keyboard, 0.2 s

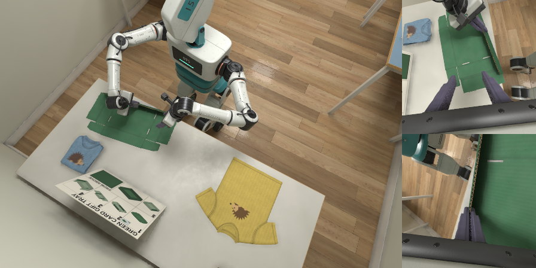R -361 1157 647, 16 87 47, -28 50 -82, 2. L -172 1003 465, -49 86 15, 43 9 90, 65. Base. Camera 1196, 2 93 36, 100 -3 0

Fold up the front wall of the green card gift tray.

R> d2 r4 w5 k7 j2 x2
